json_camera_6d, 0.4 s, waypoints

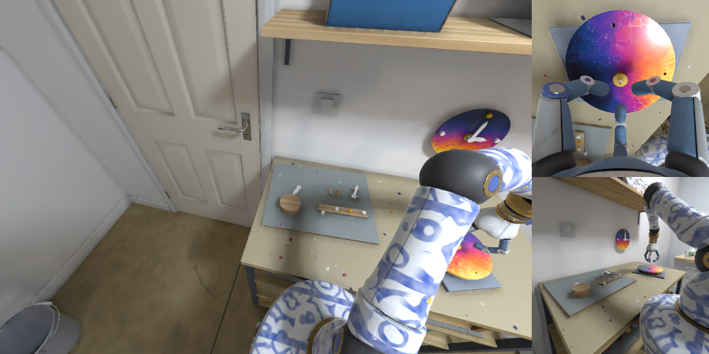R 621 195 623, 1 67 74, -46 66 -59, 35, tips 0 -26 132, 22 13 132, -22 13 132. Base. Camera 686, 0 -67 -74
{"arm": {"position": [0.621, 0.195, 0.623], "rotation": [0.888, 0.339, -0.311, -0.460, 0.662, -0.592], "gripper": 0.035, "thumb": [0.000, -0.026, 0.132], "index": [0.022, 0.013, 0.132], "middle": [-0.022, 0.013, 0.132]}, "base": [0.000, 0.000, 0.000]}

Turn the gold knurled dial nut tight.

{"arm": {"position": [0.621, 0.186, 0.613], "rotation": [0.888, 0.338, -0.311, -0.459, 0.661, -0.593], "gripper": 0.035, "thumb": [0.000, -0.026, 0.132], "index": [0.022, 0.013, 0.132], "middle": [-0.022, 0.013, 0.132]}, "base": [0.000, 0.000, 0.000]}
